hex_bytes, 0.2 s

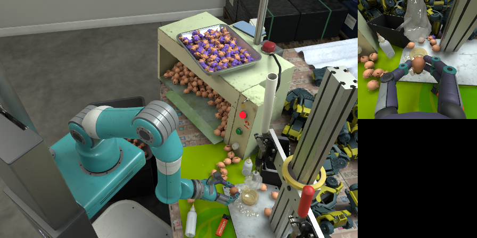R 151 865 530, 88 42 21, 23 0 -97, 18, tips 0 -16 122, 10 18 123, -10 16 123. Camera 1710, -2 71 71, 100 3 0

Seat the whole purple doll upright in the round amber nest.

8647F18C6800800800F97800800800800800800800800800
